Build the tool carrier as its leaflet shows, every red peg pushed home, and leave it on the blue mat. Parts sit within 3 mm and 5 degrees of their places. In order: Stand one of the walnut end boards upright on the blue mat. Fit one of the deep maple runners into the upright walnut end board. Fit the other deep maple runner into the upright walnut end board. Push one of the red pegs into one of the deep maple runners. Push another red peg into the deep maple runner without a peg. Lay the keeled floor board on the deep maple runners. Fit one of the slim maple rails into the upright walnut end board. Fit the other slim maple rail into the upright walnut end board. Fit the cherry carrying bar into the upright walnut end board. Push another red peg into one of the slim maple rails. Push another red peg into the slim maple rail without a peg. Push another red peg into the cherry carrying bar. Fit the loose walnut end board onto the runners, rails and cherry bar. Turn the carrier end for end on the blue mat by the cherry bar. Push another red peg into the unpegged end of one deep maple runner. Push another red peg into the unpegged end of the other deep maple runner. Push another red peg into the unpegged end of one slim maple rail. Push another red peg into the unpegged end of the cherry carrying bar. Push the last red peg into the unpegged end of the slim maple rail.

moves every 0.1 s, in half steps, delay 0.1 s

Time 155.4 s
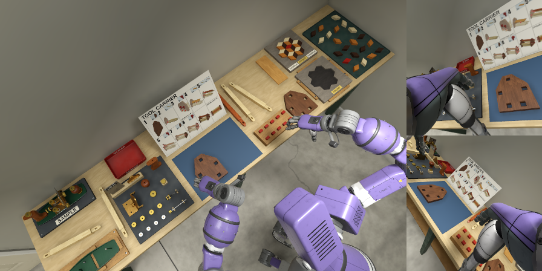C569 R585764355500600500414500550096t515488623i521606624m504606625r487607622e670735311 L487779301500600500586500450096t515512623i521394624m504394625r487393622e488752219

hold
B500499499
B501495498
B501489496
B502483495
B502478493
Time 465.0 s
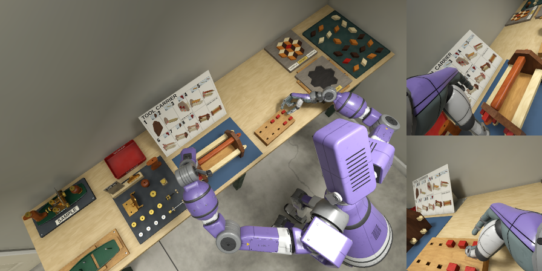C569 R586818411438559448435500576015t515526624i515568626m506544574r490540566e691796373 L468776329500600500513500401059t515504624i515402625m506457574r490460566e504763252

R502530514
R501534510
R501528504
R500516500
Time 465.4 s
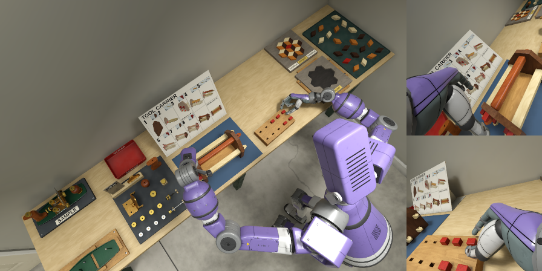C569 R587824413438559447435500576015t515526624i515568626m506544574r490540566e690798373 L468776329500600500513500401059t515504624i515402625m506457574r490460566e504763252

R500506500
hold
hold
Rt500503500i500497500
Rt500505500i500495500
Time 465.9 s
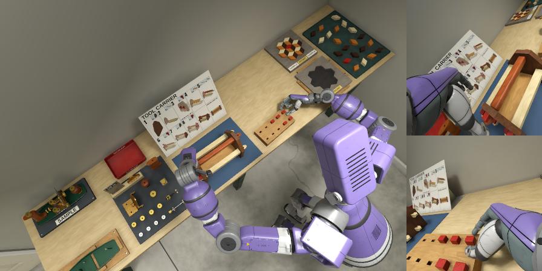C569 R587825413438559448435500576015t515526624i515568626m506544574r490540566e690799372 L468776329500600500513500401059t515504624i515402625m506457574r490460566e504763252

Ri500495500
Rt499504500i500494500
Rt499503500i500494500
Rt500503500i501494500
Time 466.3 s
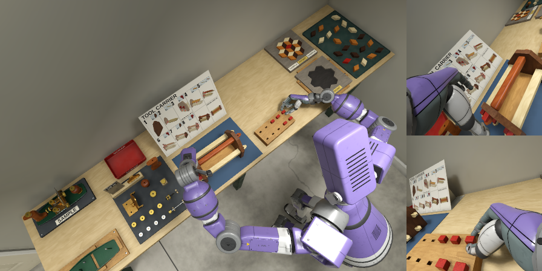C569 R587825413438559448435500576007t515530624i516562626m506543574r490540566e690799372 L468776329500600500513500401059t515504624i515402625m506457574r490460566e504763252

Rt500504500i501494500
Rt500501500i500497499
Rt501512496i502486494m500500498r500500499
Rt502524490i504475488m500500497r500500497
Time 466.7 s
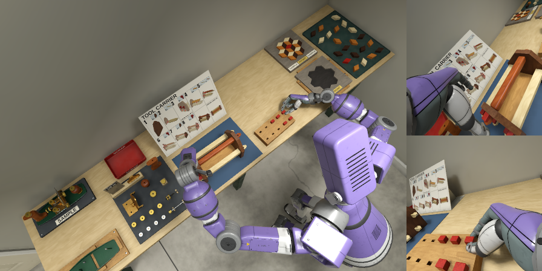C569 R587825413438559448435500576004t515532625i516558626m506544574r490540566e690799372 L468776329500600500513500401059t515504624i515402625m506457574r490460566e504763252

Rt504533485i507468483m500500497
Rt503529487i505472485m500500497r500500497
Rt502520493i503479491m500500497r500500497
Rt501513496i502485495m500500497
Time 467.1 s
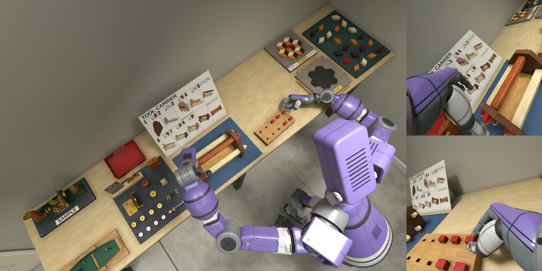C569 R587825413438559448435500576001t515534624i516557625m506544570r490540562e690799372 L468776329500600500513500401059t515504624i515402625m506457574r490460566e504763252

Rm500500497r500500497
R500496500i503485494m500500497
R500480500m500500497r500501497
R500458500
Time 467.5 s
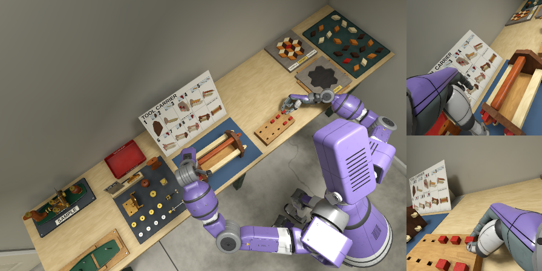C569 R587824413438559448435500576002t515533624i516557626m506544567r490540559e690799372 L468776329500600500513500401059t515504624i515402625m506457574r490460566e504763252

R494440497t502515495m500500497r500501498
R478432489e503462524
R443440472498500502500e491452540
R411452456m500501499r500501499
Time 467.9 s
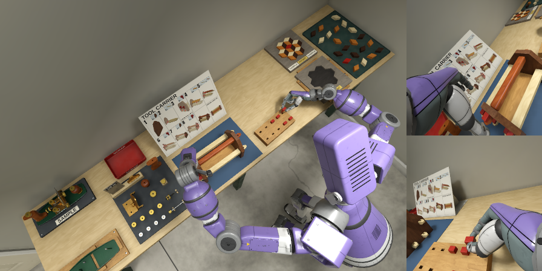C569 R583812411438559448435500576002t515533624i517557625m506544563r490541557e691793375 L468776329500600500513500401059t515504624i515402625m506457574r490460566e504763252

R400468449495502505500t503518494i503482493
R404482451493502507500t503521492i503479491r500502499e452472547
R404498451491504509500t504524490i503476488e435542525
R393508446490504512500t505527488i502473486e414596506
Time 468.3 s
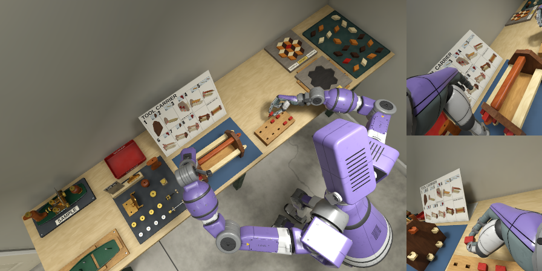C569 R564806401436555446436501577002t515534624i518557626m506545563r490543556e684783386 L468776329500600500513500401059t515504624i515402625m506457574r490460566e504763252

R385524442486506514500t506529487i505470484e400618490
R382536440486506514500t505531485i506469483e393616473
R393550444486506514500
R401556445486506516500
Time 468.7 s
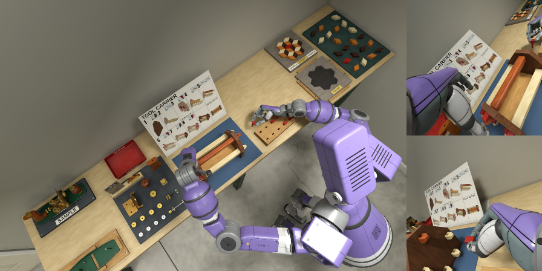C569 R544810391431545444438502578002t515534624i516556625m506545563r490544556e665804385 L468776329500600500513500401059t515504624i515402625m506457574r490460566e504763252

R419550453488504512500
R438534460
R462516475498502502500
R482506488t505526489i505472486
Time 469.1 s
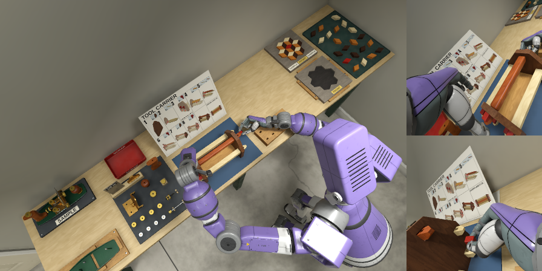C569 R525820380426535442439504579001t515534623i517557625m506545563r490544556e649818376 L468776329500600500513500401059t515504624i515402625m506457574r490460566e504763252

Rt504519493i503480491m500500499
Rt503513496i502486494
hold
hold
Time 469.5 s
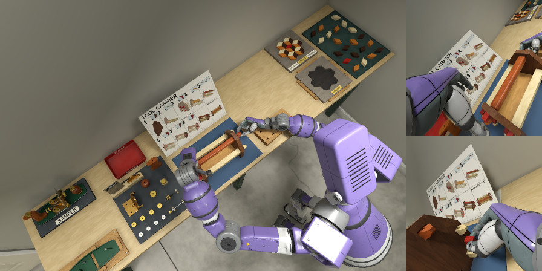C569 R524820380426534443440504580002t516534624i517557626m506545562r490544556e647820374 L468776329500600500513500401059t515504624i515402625m506457574r490460566e504763252

Rm500500501
R500502502
hold
hold
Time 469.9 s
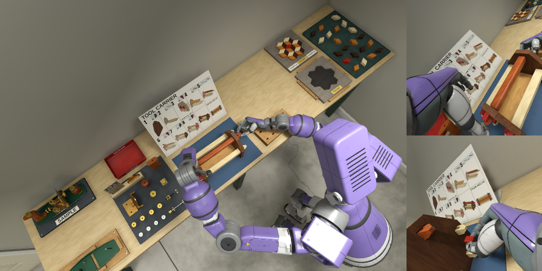C569 R524820380426534443440504580003t516533624i516557625m506545563r490544556e647820374 L468776329500600500513500401059t515504624i515402625m506457574r490460566e504763252

hold
R491502493502500498500
R482502486503500495500
R475502483505500495500
R478502485507500495500
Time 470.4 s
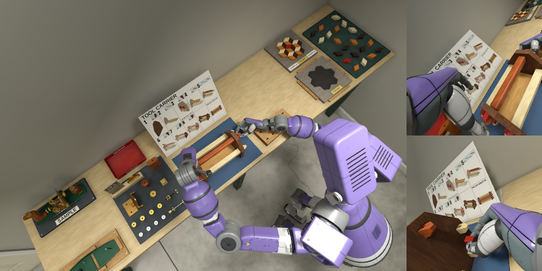C569 R522821378426537443440504580003t516533624i516557625m506545563r490544556e644821374 L468776329500600500513500401059t515504624i515402625m506457574r490460566e504763252

R484504488507500493500
R493506493505500493500
R498506498505500493500
R500506500
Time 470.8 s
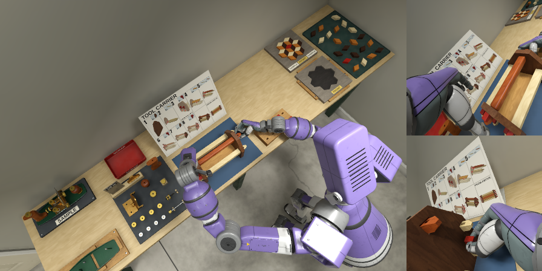C569 R519822376428542445440503580003t517533624i516557625m506545563r490544556e640822372 L468776329500600500513500401059t515504624i515402625m506457574r490460566e504763252

R500506498503500495500
Rt500516494i502484494
R498504498t500520493i503481493
Rt500523491i504478490
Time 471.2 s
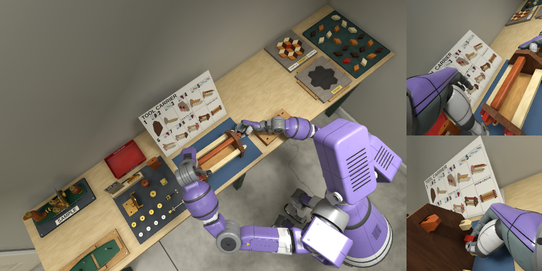C569 R519822376429545446440502580003t518533624i516557625m506545563r490544556e640822373 L468776329500600500513500401059t515504624i515402625m506457574r490460566e504763252

R500502498t501526489i506473487
R500496498t501529487i506470484
R500490498t501530486i506469483
R500490500t502527488i506472485
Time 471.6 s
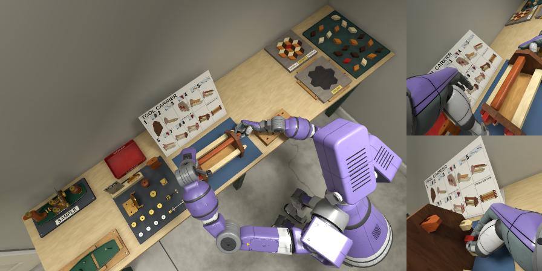C569 R519822376429545446440503580002t517534624i516557625m506545563r490544556e639821373 L468776329500600500513500401059t515504624i515402625m506457574r490460566e504763252

R500494500t501519493i504479491m500500499
Rt500513496i503485494
hold
hold
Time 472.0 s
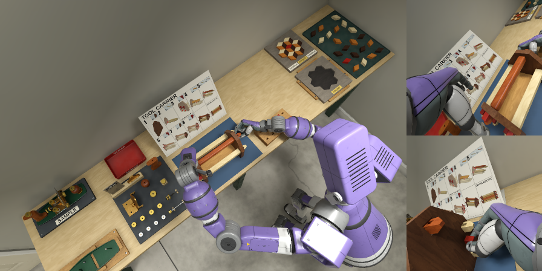C569 R519821376429545446440503580002t517534624i516557625m506545562r490544556e639821373 L468776329500600500513500401059t515504624i515402625m506457574r490460566e504763252

hold
R502504498
R502508498500500498500
R499510496501500496500
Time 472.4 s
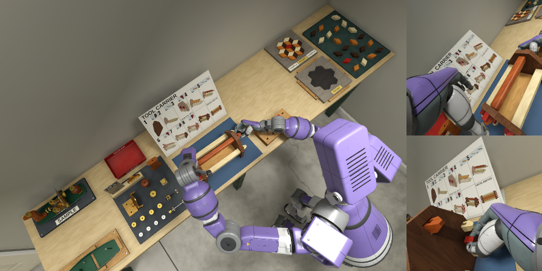C569 R519821376429545446440503580003t515533624i517556625m506545562r490544556e639821373 L468776329500600500513500401059t515504624i515402625m506457574r490460566e504763252

R498508498505500493500
hold
R500502500
Rt503515495i501486495m500500501
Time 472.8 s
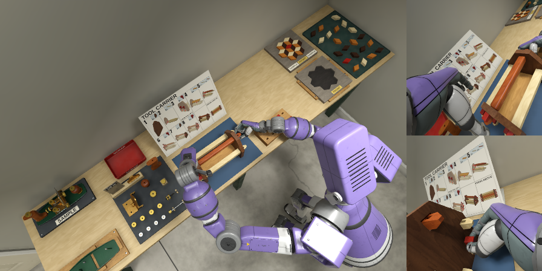C569 R519822376431549447441503580003t515533624i517556625m506545562r490544556e639821373 L468776329500600500513500401059t515504624i515402625m506457574r490460566e504763252

hold
hold
R500502498503502495500
R497504496505502491500
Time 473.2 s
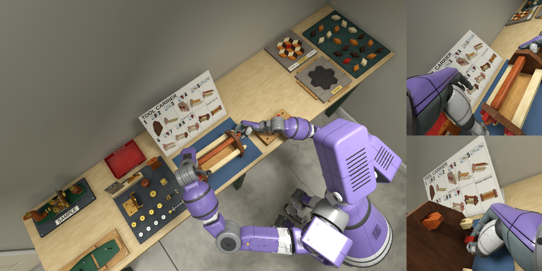C569 R519822376431549447441503580003t515533624i516557626m506545563r490544556e639821373 L468776329500600500513500401059t515504624i515402625m506457574r490460566e504763252

R495502497507502489500
R497502496509502489500
R497502496509500491500
R497504496507500491500
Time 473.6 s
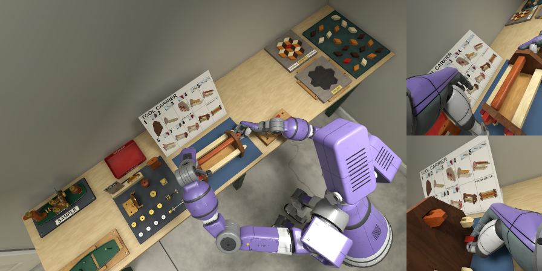C569 R518823375434557451442503582003t516533624i516557626m506545563r490544556e636821373 L468776329500600500513500401059t515504624i515402625m506457574r490460566e504763252

R495506497507502489500
R495504497507502489500t503516495i503484494
R497506496507500491500t503519493i504481492
R500510498505500493500t502514495i502485494
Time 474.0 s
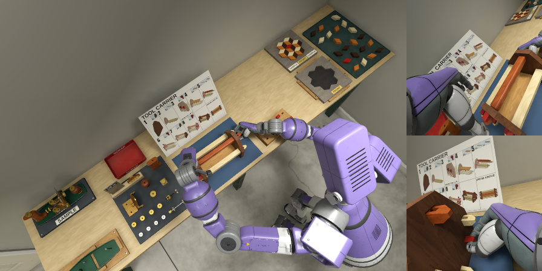C569 R518825375438564455443503582003t516534624i517557626m506545563r490544556e633821373 L468776329500600500513500401059t515504624i515402625m506457574r490460566e504763252

R498512498503500495500t502516495i500483493
R497514496t501519493i499480491
R498508498t502517494i502482493
Rt502514495i502486494
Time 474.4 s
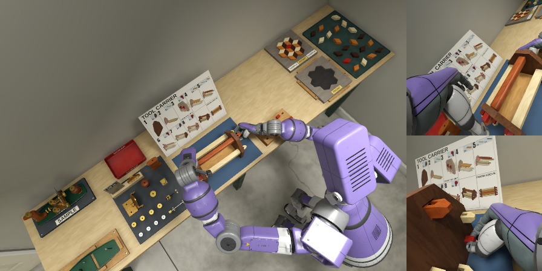C569 R517827375439566456443503582002t516534624i516557625m506545563r490544556e632821373 L468776329500600500513500401059t515504624i515402625m506457574r490460566e504763252

Rt503517494i503483493
Rt502521492i502479490
Rt502517494i502483493
Rt500506499i499494498
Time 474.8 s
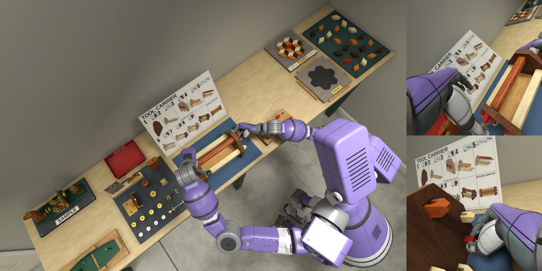C569 R518827375439566456443503582002t517534624i520557625m506545563r490544556e632821373 L468776329500600500513500401059t515504624i515402625m506457574r490460566e504763252

Rt499499500i498501500
Rt500499500i500501500
Rt500498500i500502500
Rt500498500i499502500
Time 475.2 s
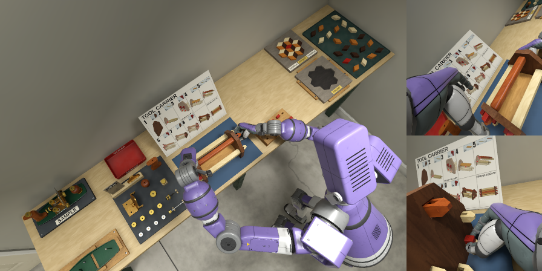C569 R518827374439566456443503582005t517532624i517559626m506545563r490544556e632821373 L468776329500600500513500401059t515504624i515402625m506457574r490460566e504763252

Rt500494500i499507500m500500502r500499502
Rt499494500i498508500m500500504r500498505
Rt499497500i499506500m500500505r500497506
Rm500499507r500498507
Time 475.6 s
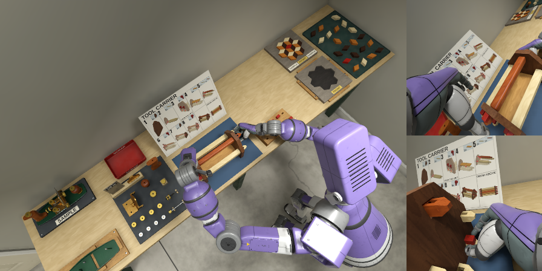C569 R517827374439566456443503582015t516526624i516566626m507545566r490542559e632821373 L468776329500600500513500401059t515504624i515402625m506457574r490460566e504763252

R502498502r500499505
R511490507m500500502
R520482515m500500502r500500502
R532474526m500500502e528482526
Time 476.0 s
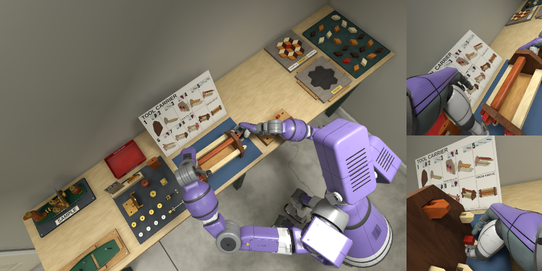C569 R519826375439566456443503582015t516526624i516568626m507544571r490540565e633821373 L468776329500600500513500401059t515504624i515402625m506457574r490460566e504763252

R541472531e537478531
R538474529m500500502
R529480520
R518488512
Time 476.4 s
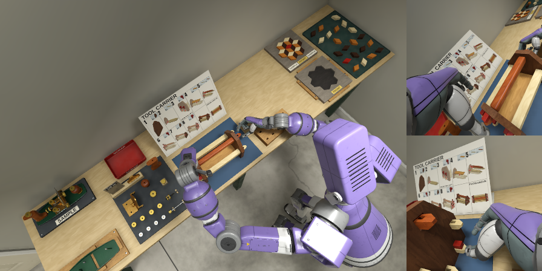C569 R525821380439566456443503582015t516526624i516568626m507544573r490540566e639817378 L468776329500600500513500401059t515504624i515402625m506457574r490460566e504763252

hold
hold
hold
R521498507t499499500i499501499
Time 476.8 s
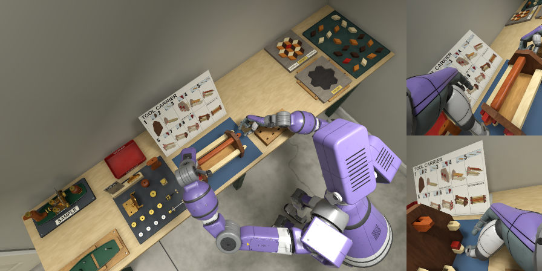C569 R528820382439566456443503582015t516526624i516568626m507544574r490540566e641816380 L468776329500600500513500401059t515504624i515402625m506457574r490460566e504763252

R549496517500498502500
R581492527499496504500i500501500
R601490532499496504500
R614488536499494504500
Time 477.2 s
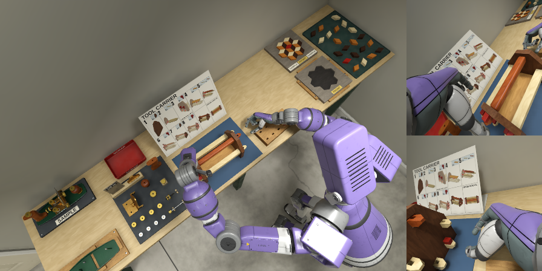C569 R540818386439565455442502581016t515526624i515569625m507544574r490540566e652813381 L468776329500600500513500401059t515504624i515402625m506457574r490460566e504763252

R614488536497494505500
R612488537497494505500
R606490534499494504500e607412487
R604488534499496504500e584472452
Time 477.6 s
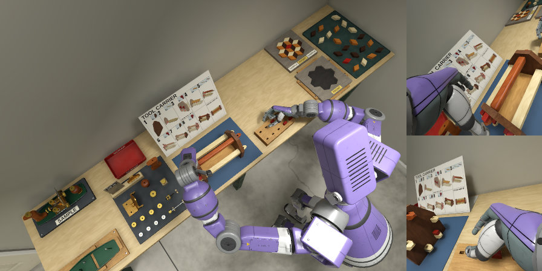C569 R563816393439562452439501579016t515525624i515569625m507544574r490540566e679797383 L468776329500600500513500401059t515504624i515402625m506457574r490460566e504763252

R612488537497496505500e570520423
R616492538497494505500e555536418
R616496538499494504500
R591512530
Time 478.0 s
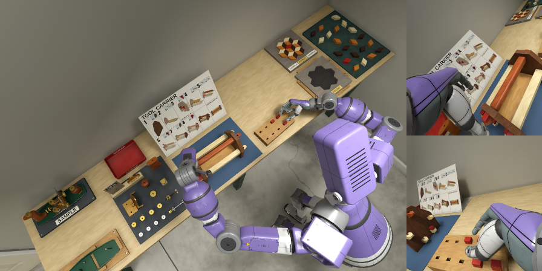C569 R586813400438560449436500577016t515525624i515569625m507544574r490540566e694796370 L468776329500600500513500401059t515504624i515402625m506457574r490460566e504763252

R551534515498498502500
R519538505498498500500
hold
hold
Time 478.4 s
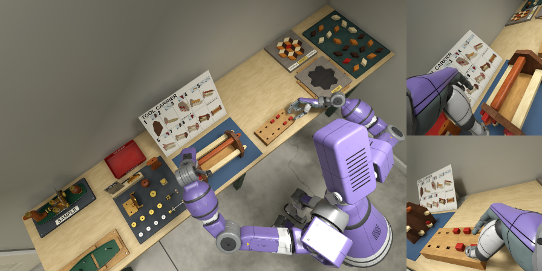C569 R595818403438559448435500576016t515525624i515569625m507544574r490540566e697801362 L468776329500600500513500401059t515504624i515402625m506457574r490460566e504763252

hold
R502516500
R504530501
R502534500
R500526500
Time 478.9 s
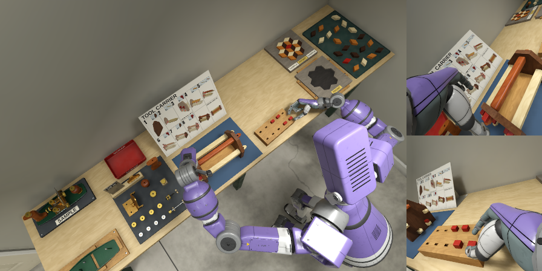C569 R595820403438559447435500576016t515525624i515569625m507544574r490540566e696802361 L468776329500600500513500401059t515504624i515402625m506457574r490460566e504763252

R500516500
hold
hold
Rt500502500i500497500
Rt500504500i500495500
